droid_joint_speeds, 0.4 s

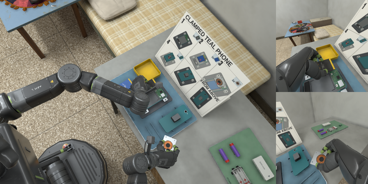R joints 107 54 -101 116 -140 76 -39, 597 -229 100, 52 36 -77, 57 -82 0, 25, tips 15 17 125, 15 69 126, 7 44 66, -10 42 59, -21 41 53. L joints 97 1 -87 59 40 -106 149, 686 63 80, 53 -1 -85, -4 -100 -1, 20, tips 15 -22 124, 15 -70 125, 6 -44 67, -10 -41 59, -22 -41 54. Torso joints 179. Base. Camera 413 -246 1013, 21 30 -93, 84 -54 1

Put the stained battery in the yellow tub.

[0.00, 0.01, 0.00, 0.00, 0.00, 0.00, 0.00, 0.90, 0.000, 0.000, 0.000, 0.000, 0.000, 0.000, 0.000, 0.000, 0.000, 0.000, 0.000, 0.000, 0.000, 0.000, 0.000, 0.04, 0.14, 0.06, -0.49, 0.09, 0.36, -0.73, 0.96, 0.001, -0.006, 0.000, 0.000, 0.006, 0.000, 0.000, -0.001, -0.003, 0.000, 0.000, 0.000, 0.000, 0.000, 0.000, 0.001, 0.000, 0.000, 0.000]
